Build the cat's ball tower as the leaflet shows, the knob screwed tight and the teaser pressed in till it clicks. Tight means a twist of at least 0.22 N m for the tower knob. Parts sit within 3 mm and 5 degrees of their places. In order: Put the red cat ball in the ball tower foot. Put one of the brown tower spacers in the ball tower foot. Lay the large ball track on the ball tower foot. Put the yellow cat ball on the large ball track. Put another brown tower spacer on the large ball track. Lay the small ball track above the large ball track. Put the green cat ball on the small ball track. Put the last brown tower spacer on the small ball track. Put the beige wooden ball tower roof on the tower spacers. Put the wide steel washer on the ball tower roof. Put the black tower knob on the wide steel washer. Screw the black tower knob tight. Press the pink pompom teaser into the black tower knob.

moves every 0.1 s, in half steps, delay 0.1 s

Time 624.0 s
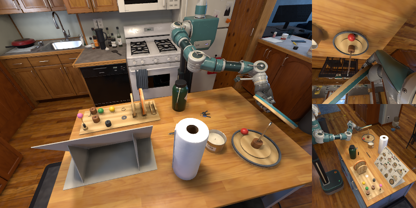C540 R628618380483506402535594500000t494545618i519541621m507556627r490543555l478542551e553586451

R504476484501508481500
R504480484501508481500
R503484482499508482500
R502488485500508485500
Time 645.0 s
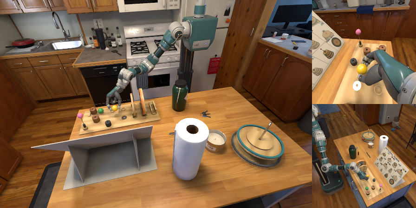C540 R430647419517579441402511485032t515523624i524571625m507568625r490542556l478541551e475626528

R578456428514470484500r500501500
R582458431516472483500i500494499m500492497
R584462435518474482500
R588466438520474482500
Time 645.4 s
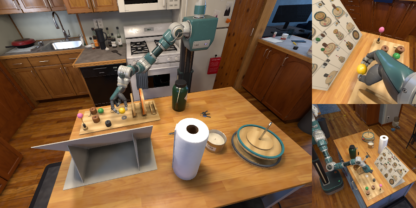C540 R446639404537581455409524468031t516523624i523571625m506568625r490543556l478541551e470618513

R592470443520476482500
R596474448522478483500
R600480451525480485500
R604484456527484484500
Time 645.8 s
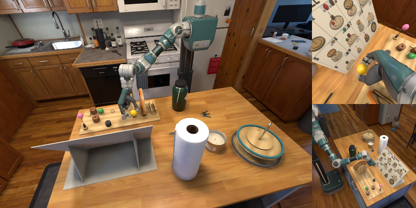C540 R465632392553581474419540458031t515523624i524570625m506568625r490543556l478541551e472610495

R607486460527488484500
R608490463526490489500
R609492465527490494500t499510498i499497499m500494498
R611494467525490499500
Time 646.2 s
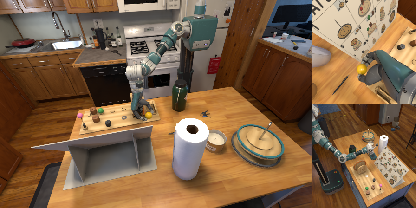C540 R489629383563578498428557460031t515523624i524570625m506568625r490543556l478541551e485603472

R613496466522490504500
R614498468518490512500
R614496470514490515500
R615496474513490515500
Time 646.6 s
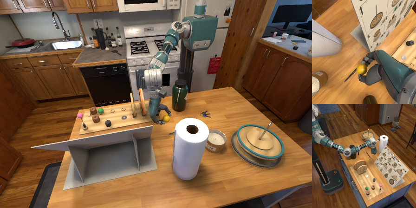C540 R509629377560579513429560464032t515523624i523571625m506568625r490543556l478541551e497598462

R616496478509492516500
R616494478502496520500
R616492476496500522500
R616492476489504526500
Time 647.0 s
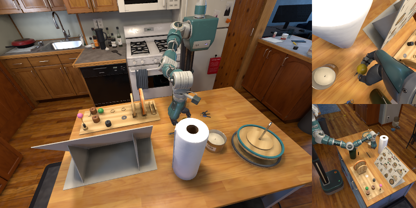C540 R532628372549585521423553464032t515523624i523571625m506568625r490543556l478541551e515593453

R614492476483504528500
R615492482479504529500
R617492488475502528500
R620498498472500527500
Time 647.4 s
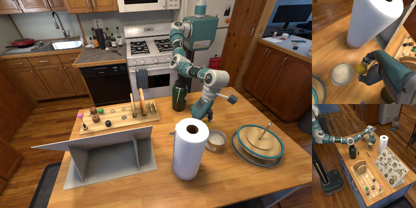C540 R557626365530595508413530461032t515523624i523571625m506568625r490543556l478541551e537589449

R618500504469496523500
R616506513469494521500
R611512519468492519500e559518517
R606518524468492517500e552522521
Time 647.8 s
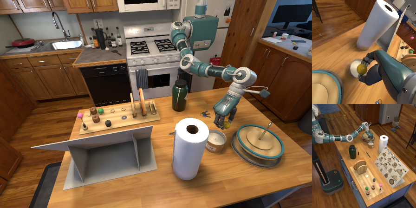C540 R578626365515598490411509455032t515523624i523571625m506568625r490543556l478541551e547591451

R599520526466490514500e543524521
R587524530470490511500e532522518
R577526528471490508500e522512512
R556530524477492506500e517506508
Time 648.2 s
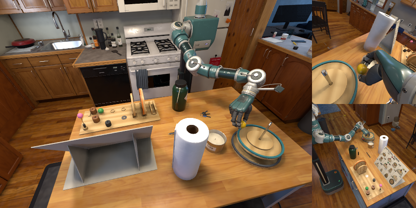C540 R599631369506594466415486449032t515523624i523571625m506568625r490543556l478541551e556597456

R541532520485492504500e514502504
R522534512490496503500e511500503
R512530507e509496502
R504518505
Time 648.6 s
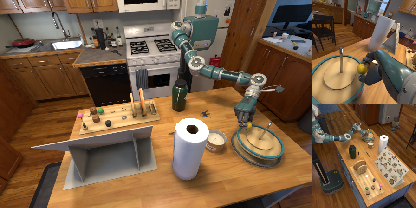C540 R606637371504590456418478447032t515523624i523571625m506568625r490543556l478541551e558597457

hold
hold
R501498502
hold
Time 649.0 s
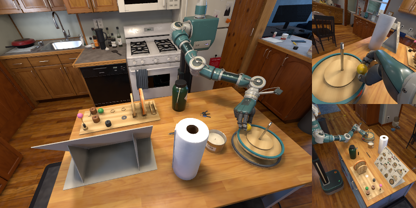C540 R607639371504590456418478447032t515523624i523571625m506568625r490543556l478541551e558597457

hold
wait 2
R499498504
hold
R499498504
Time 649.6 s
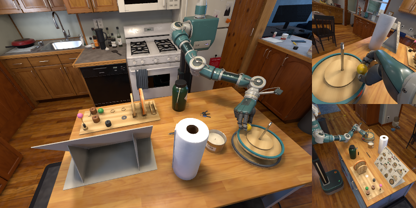C540 R607639371505590456418478447032t515523624i523571625m506568625r490543556l478541551e558597457

hold
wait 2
R499506504
R498514507e500498500
R498520507e500498500
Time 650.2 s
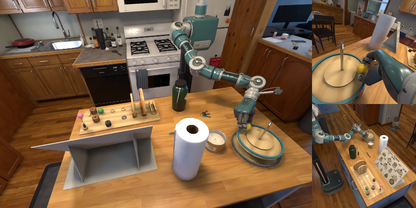C540 R607640371505590456418478447032t515523624i523571625m506568625r490543556l478541551e558598457

R499516504t501510498i500497500e504496501
R501514504e507496502
R501510504e506494500
R501506504
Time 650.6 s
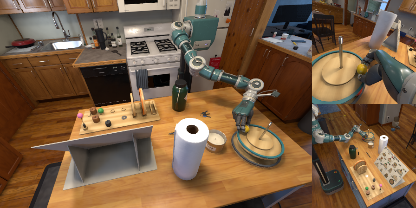C540 R606643372504590456418478447032t515523624i524571625m506568625r490543556l478541551e558597456

hold
hold
Rt500507498i500497499m500495498
Rt500502500i500499500m500498500e503492497
Rt500499500i500501500m500501500
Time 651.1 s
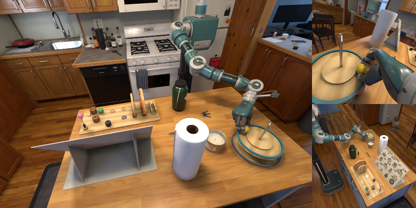C540 R606644372504590456418478447032t515522624i524571625m506568625r490543556l478541551e558597456

R501496502t500499500i500502500m500502500
R501494504t500499500i500503500m500502500
R501490504t500498500i500503500m500503500
R497480505t500495500i500506500m500507500r500499501l500499501
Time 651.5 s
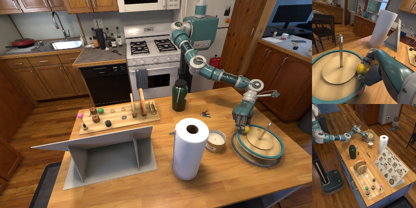C540 R606644372504590456418478447036t515521624i524573625m506570625r490543556l478541551e557596456

R492470502502502499500t500490500i500510500m500512500r500499502l501498503
R481460497503506497500t500485500i500514500m500516500r500498506l501498505
R466454491505512495500t500487500i500512500m500514500r500499504l500499503
R443452483506520490500l500500502
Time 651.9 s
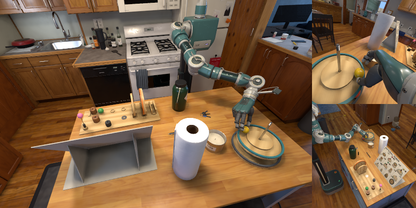C540 R604638371505590457416480449061t515509624i524585626m506584626r490541560l479539555e555594454

R425452475507526488500r500498503l500500502
R407456472509530487500r500498503e462470482
R397458473511532487500r500499503e458466483
R390462477509532487500r500500502l501500502
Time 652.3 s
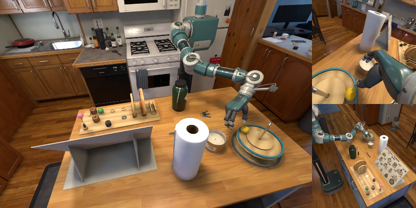C540 R585628365505592462406492468072t515503624i524590625m506590626r490539564l478539557e545588450

R388464479507530488500
R388470486505528488500r500501502
R387472488503524489500l500500501
R384478495504522491500
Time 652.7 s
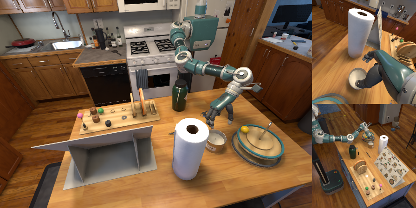C540 R561622361507593465401502487072t515503624i524590625m506590626r490540566l479539559e533585448

R382482500502522491500e428490502
R383484504500522492500
R384484508500520492500
R385490513500518492500
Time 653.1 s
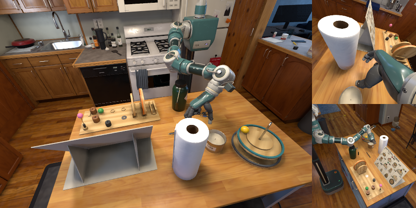C540 R540619361507593465400508500072t515503624i524590625m506590626r490540566l479539559e521584449

R384492516498518494500
R383494520496516495500
R384494524496516495500e423500530
R386498530497516497500e424498534
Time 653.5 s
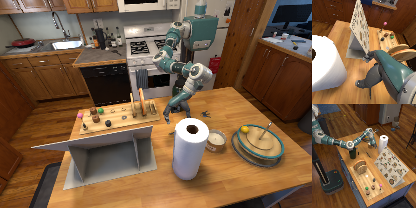C540 R516618364508592463402513512072t515503624i524590625m506590626r490540566l479539559e505586453

R387498534497516497500
R390502539497516497500
R389502542495516497500
R392506545496516499500
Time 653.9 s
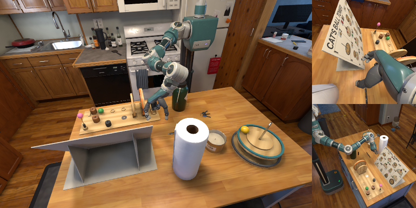C540 R492618370506591460404516523072t515503624i524590625m506590626r490540566l479539559e489586461

R393506549496516499500
R396508552496516499500
R397510554496516501500e442492554
R400514557497518503500e446486553
